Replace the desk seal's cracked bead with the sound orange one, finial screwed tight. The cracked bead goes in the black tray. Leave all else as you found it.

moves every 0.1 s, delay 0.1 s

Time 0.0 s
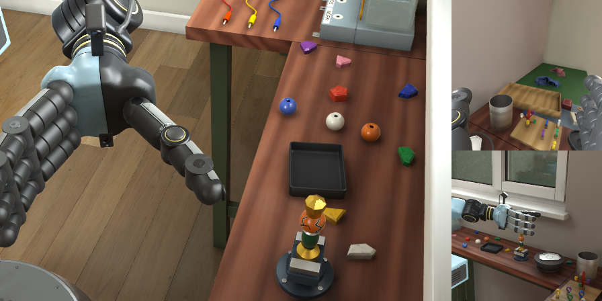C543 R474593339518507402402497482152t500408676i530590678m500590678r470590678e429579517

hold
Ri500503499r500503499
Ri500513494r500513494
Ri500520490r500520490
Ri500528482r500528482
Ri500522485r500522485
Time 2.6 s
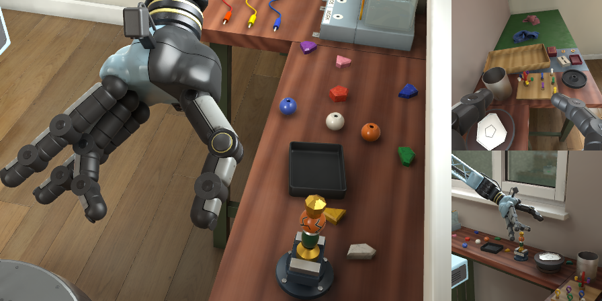C543 R482601343488549414405518524081t500440676i530624658m500545678r470624658e432503479

R515508508518519486500t500509500m500490500
R517508509520521483500t500509500m500495500e502469446
R518509509520522482500t500510500m500496500
R519509510519522481500t500512500
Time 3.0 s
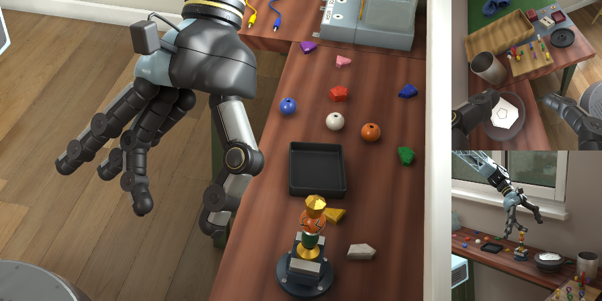C543 R488605347479573435422527556061t500450676i530624658m500534678r470624658e433488458

R519508510518522480500t500512500
R519507509517522479500t500503500
R519506509516522479500t500506499i500499500m500489498r500499500e493486466
R521506509516522478500t500501500i500501499m500500501r500501499e491487469
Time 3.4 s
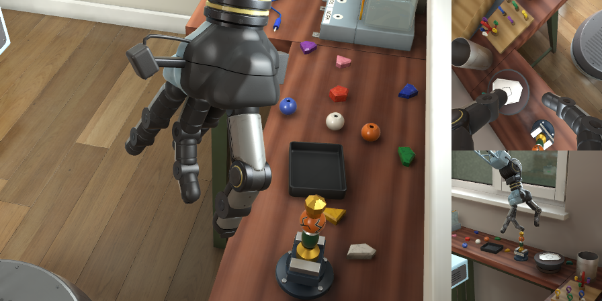C543 R497609352487592462454528584049t500459676i530624658m500532678r470624658e432480440

R521506509515522477500t500505500m500502501
R520505508514522477500t500504500i500505496r500505496
R521505509514521476500t500504500m500503500
R520504509512519477500i500502498r500502498
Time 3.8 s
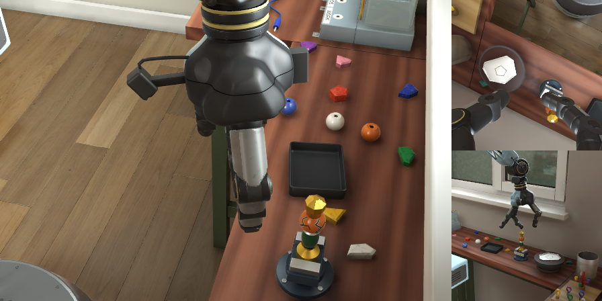C543 R508612358514598486498514599045t500464676i530624658m500532678r470624658e426473424

R516503507510516480500
R512502506507512484500
R508502503504508489500
R504502502502505494500
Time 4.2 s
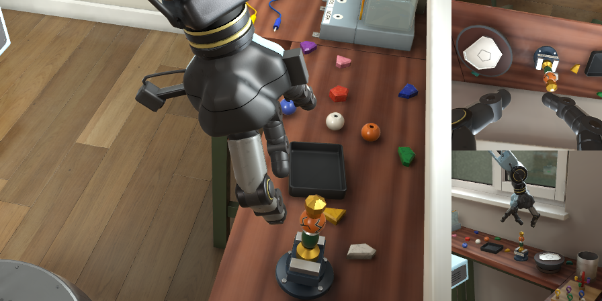C543 R514612360533594492518502598044t500465676i530624657m500533678r470624657e422470417

R501502501501502497500
hold
hold
R500500500
